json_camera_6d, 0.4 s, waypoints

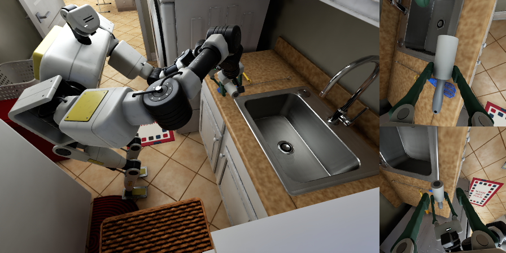R 196 -185 854, 23 23 95, -84 54 7, 74. L 217 -225 996, 63 59 51, -77 58 28, 49. Camera 1686, -1 -64 -77
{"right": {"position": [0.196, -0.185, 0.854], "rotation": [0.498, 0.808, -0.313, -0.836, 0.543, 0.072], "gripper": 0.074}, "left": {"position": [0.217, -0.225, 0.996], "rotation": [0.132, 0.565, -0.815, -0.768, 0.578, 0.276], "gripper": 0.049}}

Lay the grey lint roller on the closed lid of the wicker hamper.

{"right": {"position": [0.214, -0.201, 0.872], "rotation": [0.400, 0.868, -0.295, -0.890, 0.444, 0.101], "gripper": 0.074}, "left": {"position": [0.216, -0.222, 0.994], "rotation": [0.124, 0.563, -0.817, -0.767, 0.577, 0.281], "gripper": 0.039}}
